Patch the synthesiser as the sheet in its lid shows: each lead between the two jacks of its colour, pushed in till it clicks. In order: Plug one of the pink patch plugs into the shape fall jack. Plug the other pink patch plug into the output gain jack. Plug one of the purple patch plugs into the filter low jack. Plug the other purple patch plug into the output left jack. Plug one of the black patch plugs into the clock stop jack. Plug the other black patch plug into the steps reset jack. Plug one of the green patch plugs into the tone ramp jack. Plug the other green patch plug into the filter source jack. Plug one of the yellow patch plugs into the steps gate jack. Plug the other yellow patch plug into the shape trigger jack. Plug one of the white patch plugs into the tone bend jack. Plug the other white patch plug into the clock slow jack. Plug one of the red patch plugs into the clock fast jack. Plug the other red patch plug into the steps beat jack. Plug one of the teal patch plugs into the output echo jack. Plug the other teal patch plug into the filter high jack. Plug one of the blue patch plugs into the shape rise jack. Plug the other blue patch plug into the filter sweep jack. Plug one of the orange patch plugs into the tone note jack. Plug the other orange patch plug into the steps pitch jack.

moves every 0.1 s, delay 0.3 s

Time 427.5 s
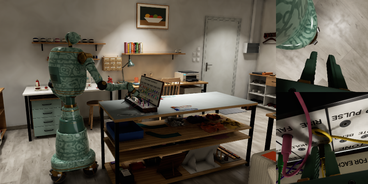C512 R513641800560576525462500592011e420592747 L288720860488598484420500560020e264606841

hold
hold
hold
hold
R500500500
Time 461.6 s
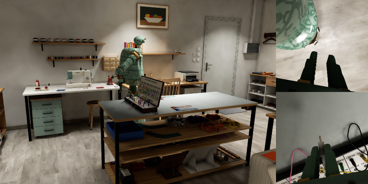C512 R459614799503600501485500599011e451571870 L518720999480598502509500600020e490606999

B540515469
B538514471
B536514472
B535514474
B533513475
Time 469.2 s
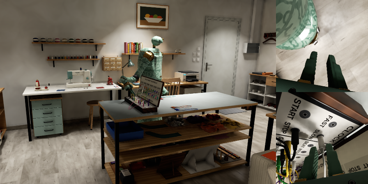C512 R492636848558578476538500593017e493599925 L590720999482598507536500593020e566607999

hold
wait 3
R500501500
R500503500e504502497
R500505500
R500507500
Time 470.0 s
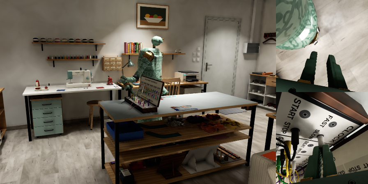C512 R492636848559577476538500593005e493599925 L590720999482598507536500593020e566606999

R500509500501500501500
R500511500
R500513501
R499501499500500500500
R500501500501500501500
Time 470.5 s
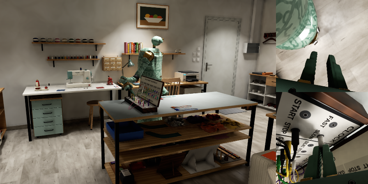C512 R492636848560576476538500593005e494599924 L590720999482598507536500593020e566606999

R500501499
hold
hold
hold
R500502500501500501500
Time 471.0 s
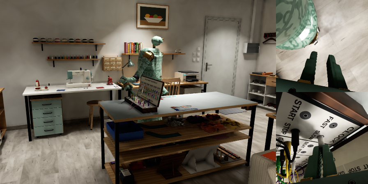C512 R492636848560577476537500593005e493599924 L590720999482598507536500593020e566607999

R500505500
R500508501
hold
hold
hold
R500506500
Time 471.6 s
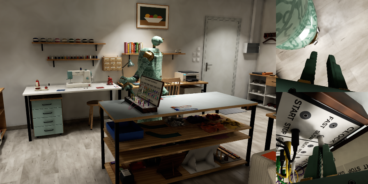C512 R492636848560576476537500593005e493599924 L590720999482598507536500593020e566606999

R500504500502500502515
hold
R500503500
hold
R499498501
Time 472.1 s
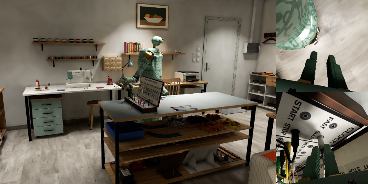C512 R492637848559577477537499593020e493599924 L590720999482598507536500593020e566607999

R494491503
R487481505500501500500
R480467506500503500503e478487508
R478456502500506500500e475483508
R491453486501515502500e482487502
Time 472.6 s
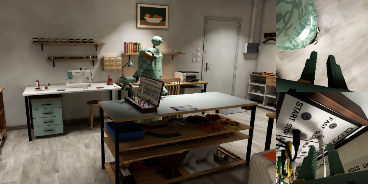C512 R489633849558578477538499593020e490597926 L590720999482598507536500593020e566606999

R508455469502524503500e493494493
R520460459502528503500e499498484
R525463456502529503500e501497476
R529465458503527503500e499493470
R532465461503525502500e496488464
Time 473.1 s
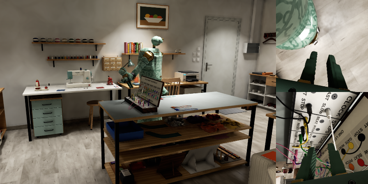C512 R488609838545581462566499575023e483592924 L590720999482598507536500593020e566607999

R536465465503522502500e493482461
R539464470503519502500e492474457
R542464476503515501500e493468455
R546465482503511500500e495463454
R549466488504507501500e498459455
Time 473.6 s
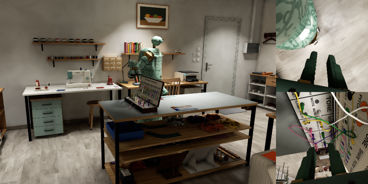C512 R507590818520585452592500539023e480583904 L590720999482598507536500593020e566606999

R551468496505505501500e504456456
R551477512509507501500
R549488529513511502500
R543500543516514502500e510462474
R535510553519515502500e514477480
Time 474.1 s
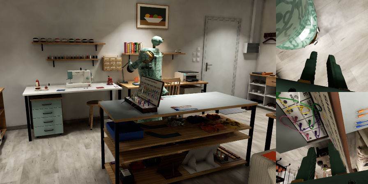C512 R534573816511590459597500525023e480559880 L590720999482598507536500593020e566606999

R528517557520516500500e511486487
R523521559520517499500e508492492
R519524561520518498500e505502497
R516525561520518497500e500508502
R514527561519517495500
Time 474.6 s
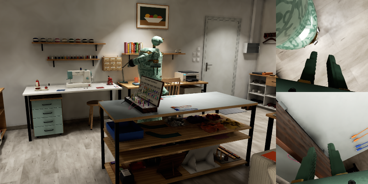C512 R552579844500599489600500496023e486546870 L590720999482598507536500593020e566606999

R513528561519517494500
R512528560518517493500
R512529558518518492500e487531524
R511531557517519490500
R511533555516521489500
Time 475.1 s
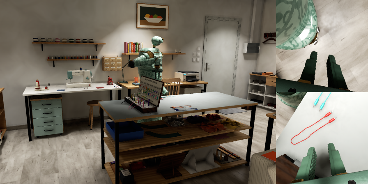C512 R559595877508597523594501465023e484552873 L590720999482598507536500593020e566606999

R510535549515523488500e480549566
R509536541513525488500e483549583
R507536530510526489500e490542594
R505536518507527490500e499531596
R501536502504528492500e508519585
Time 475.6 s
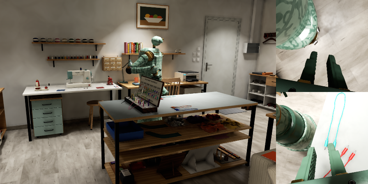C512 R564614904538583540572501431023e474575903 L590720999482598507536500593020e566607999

R497536486502528496500e516514568
R494534468500528499500e520514544
R492531457499527502500e520515522
R491524457499521504500e516513505
R493515465499515504500
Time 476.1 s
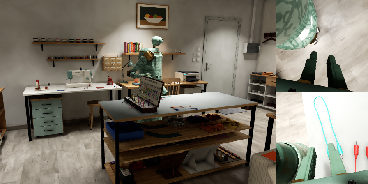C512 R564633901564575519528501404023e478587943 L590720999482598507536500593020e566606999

R496506479499508502500
hold
hold
hold
R500500500
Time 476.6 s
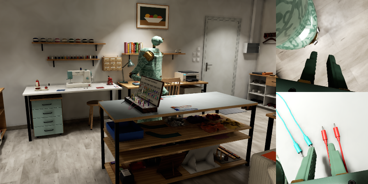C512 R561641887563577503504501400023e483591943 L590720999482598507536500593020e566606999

hold
R505503499
R513508498
R519513497500499500500
R522517498
R519519499
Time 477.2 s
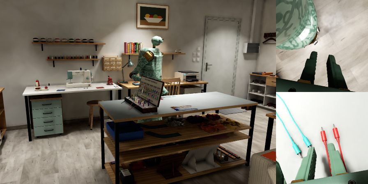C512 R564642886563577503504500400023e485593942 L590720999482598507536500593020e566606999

R512519499
R506515500
R503510500
R502506501500500501477
R501503501
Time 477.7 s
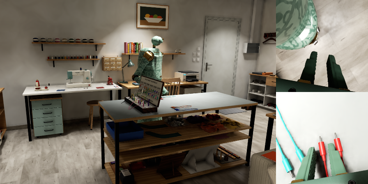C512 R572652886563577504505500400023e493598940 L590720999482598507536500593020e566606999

hold
R500502502
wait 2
R503490502501499498500
R508477502501498496500
R517461502501497491500
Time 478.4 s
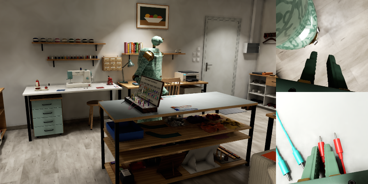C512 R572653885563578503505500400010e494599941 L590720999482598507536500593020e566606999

R526449504501495485500e496499490
R533442505502494480500e500501488
R537441505503493478500e505504486
R539441505503493477500e511507484
R540441505504493476500e516509483
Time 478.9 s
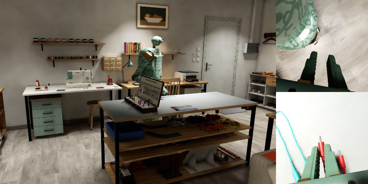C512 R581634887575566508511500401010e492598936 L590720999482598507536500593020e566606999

R541442506505493476500e522511482
R541443506505493476500e529512483
R541443507505493476500e534512484
R541444508506493477500e539511486
R540445510507494479500e543510488
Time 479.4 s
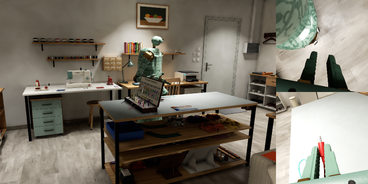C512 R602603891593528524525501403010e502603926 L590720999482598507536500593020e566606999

R539445511506494481500e545508491
R538446513506495483500e548506493
R537447515506495484500e549503496
R537448516506496486500e550499499
R536448517506496487500e551496501
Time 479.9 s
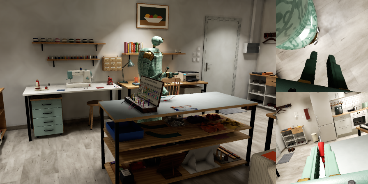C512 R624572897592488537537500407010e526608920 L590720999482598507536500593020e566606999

R536448519505497489500e551493503
R535449521505497490500e550489506
R534449522504498491500e549486508
R534450523504498492500e548483510
R534451524504498493500e546479511
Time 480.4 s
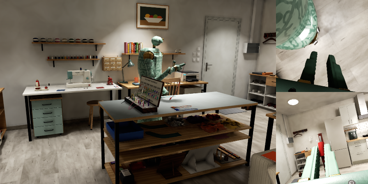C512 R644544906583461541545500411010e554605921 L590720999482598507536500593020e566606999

R534452525504499494500e544476512
R533452526503499495500e538476504
R530455526502499496500e533475499
R525462522502500497500e525478494
R519471517e518482495
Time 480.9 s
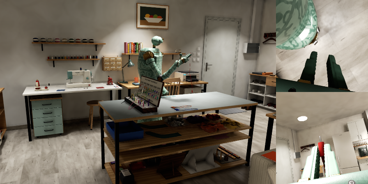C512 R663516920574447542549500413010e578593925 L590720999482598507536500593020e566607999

R510485509501500499500e510490498
R503496502
hold
hold
hold
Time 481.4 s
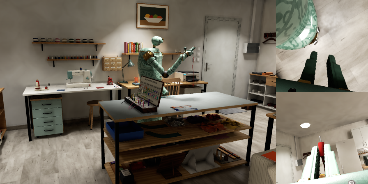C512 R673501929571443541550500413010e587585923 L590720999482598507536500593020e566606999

hold
hold
hold
hold
hold
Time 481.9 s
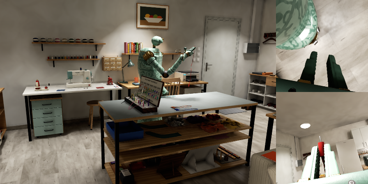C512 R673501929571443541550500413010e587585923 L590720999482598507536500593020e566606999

B497499501
B493497503
B489495506
B485493507
B482491509
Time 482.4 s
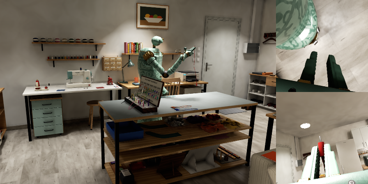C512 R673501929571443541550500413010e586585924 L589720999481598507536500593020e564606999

B479489510
B475488512
B472486514
R498499501 B469484516
B465483517
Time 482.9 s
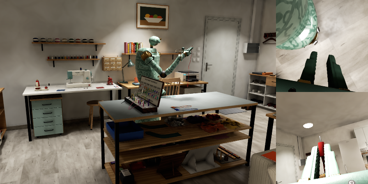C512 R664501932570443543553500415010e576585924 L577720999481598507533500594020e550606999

B462482518
B460480519
B457478521
B454477522
B452477523
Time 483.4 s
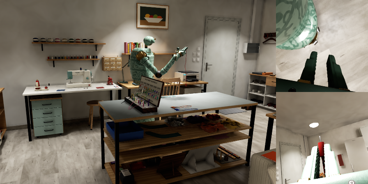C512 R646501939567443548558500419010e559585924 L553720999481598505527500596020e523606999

B451476524
B449474525
B447473526
B446472526
B444472527
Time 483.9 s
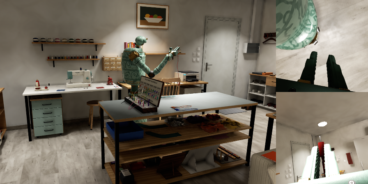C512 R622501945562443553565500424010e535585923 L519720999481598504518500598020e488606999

B443472528
B443471528
B443471528
B442471528
B442471528
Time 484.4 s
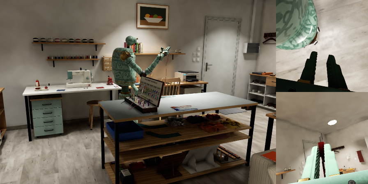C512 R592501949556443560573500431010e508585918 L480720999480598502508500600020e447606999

B443471528
B443471528
B444471527
B445472527
B446473526
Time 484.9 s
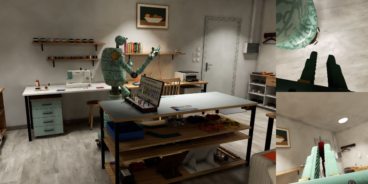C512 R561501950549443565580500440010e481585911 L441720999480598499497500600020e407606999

B447474526
B449474525
B451475524
B453477523
B456478522
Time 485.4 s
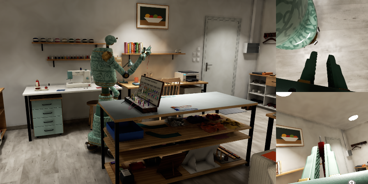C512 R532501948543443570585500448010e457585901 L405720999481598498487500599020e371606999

B458479520
B461480519
B463482518
B466484516
B470485514
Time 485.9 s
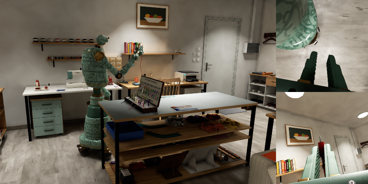C512 R508501944537443573589500455010e438585891 L376720994481598496479500598020e343606994

B473487513
B476488512
B480490510
B483492508
B487494506
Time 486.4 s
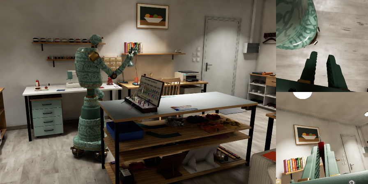C512 R492501940532443575592500460010e426585884 L357720982481598495473500596020e326606981

B491495505
B494497503
hold
hold
hold
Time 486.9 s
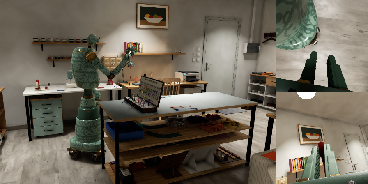C512 R485501938530443576593500463010e421585881 L349720977481598494471500596020e319606976

hold
hold
hold
hold
hold
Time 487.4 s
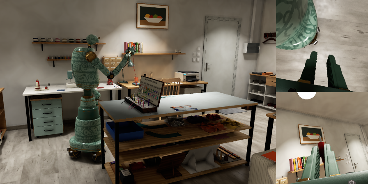C512 R485501938530443576593500463010e421585881 L349720977481598494471500596020e319606976

hold
hold
hold
hold
hold
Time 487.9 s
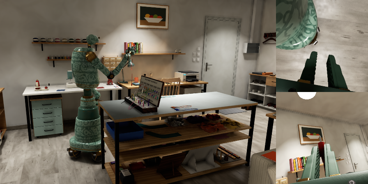C512 R485501938530443576593500463010e421585881 L349720977481598494471500596020e319606976

hold
R495499486500494500500
R489499471500487500500
R484500454500483500500
R480499443500481500500e509504452
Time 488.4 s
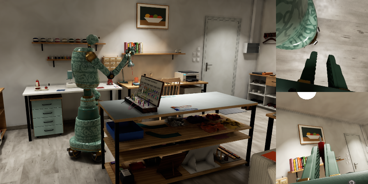C512 R484501938529443577593500464010e422586878 L349720977481598494471500596020e319606976

R478498438500483500500e505503452
R478498436501487500500e500504453
R478498436501493499500e494505455
R479498435501498499500e489506457
R481498436501504499500e483507460
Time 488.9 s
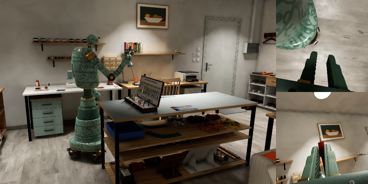C512 R475501910506443582600501493010e425588853 L349720977481598494471500596020e319606976

R482498436501509499500
R482498435502515500500e469507454
R483499434502519500500e465508458
R485501434500521499500e465507468
R487504434499521500500e462504469
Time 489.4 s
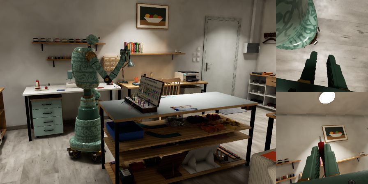C512 R466501875511442581599500486010e415592829 L349720977481598494471500596020e319606976

R489507435498521501500e458501468
R490510434496521502500e462499474
R492513433495520503500
R494516434494520504500
R495520435494519506500e473496486
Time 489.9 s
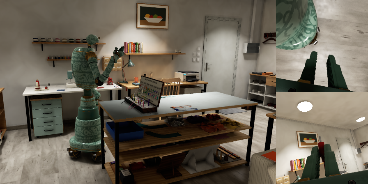C512 R459503839542444572586500450010e394593811 L349720977481598494471500596020e319606976

R496522434493519507500e477495487
R498525434493518509500e478492486
R499530437493517511500e479491486
R500538442492515512500e480492489
R502547451492512513500e482494492
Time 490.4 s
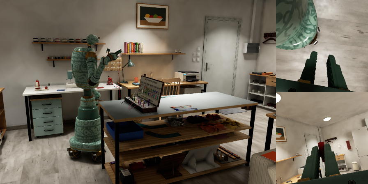C512 R457514804570458557563500422010e380591803 L349720977481598494471500596020e319606976

R505557471492506514500e484498498
R506565492492499514500e486502503
R507565512493492513500e490505506
R507562527495488510500e494507508
R507557538495485508500e497507509
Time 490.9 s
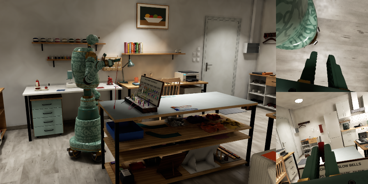C512 R459539780587484547548500412010e371589800 L349720977481598494471500596020e319606976

R507552544495483507500e501506508
R507549547494481506500e505504505
R508548548494479506500e509502501
R508546547491477508500e516496494
R508544545488475509500e523491489
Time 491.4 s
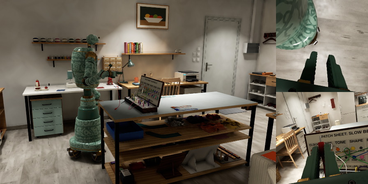C512 R463571798573503569569500427010e370593805 L349720977481598494471500596020e319606976

R509538540486475508500
R509533535484475507500
R508528530482476506500
R508524526481476504500e540482494
R508520522480476502500e541483500
